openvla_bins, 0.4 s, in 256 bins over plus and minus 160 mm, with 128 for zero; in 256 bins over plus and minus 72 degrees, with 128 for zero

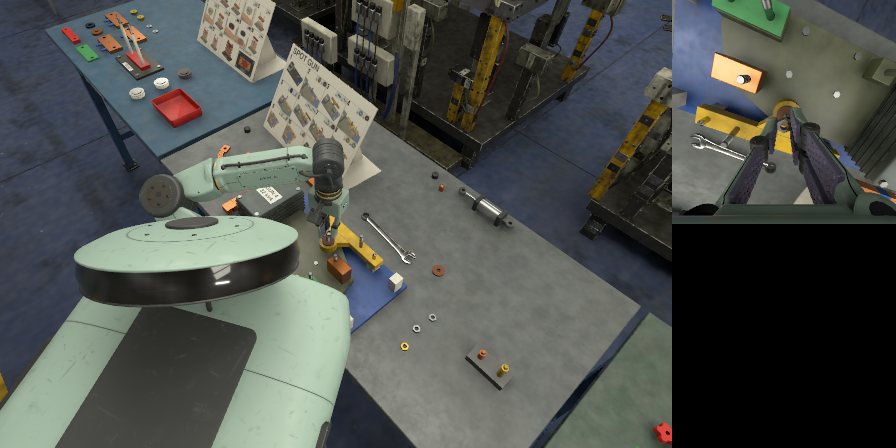R -18 15 1124, 0 62 78, -89 -36 28, 16. Base. Camera 1005, 0 -62 -79

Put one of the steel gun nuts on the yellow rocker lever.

126 130 135 129 129 127 16 128 128 128
